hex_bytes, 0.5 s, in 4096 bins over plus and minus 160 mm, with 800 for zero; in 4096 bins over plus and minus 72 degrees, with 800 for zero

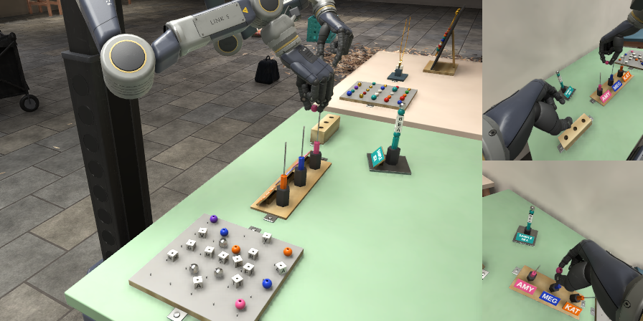R 163 316 861, 7 99 12, 86 0 -51, 4, tips 15 33 124, 16 61 125, 6 43 73, -10 40 65, -22 39 59. L 242 283 1130, -21 91 -36, -63 15 76, 18, tips 15 -23 124, 15 -71 126, 6 -43 74, -10 -40 66, -21 -39 59. Base. Camera 487, 0 47 88, 100 0 0

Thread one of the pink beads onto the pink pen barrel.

9567F0884800800800FBC8008008008008008008008008008008008008008008007FF802800800800800CFB800800800800800800800800800800800800800800800800800800
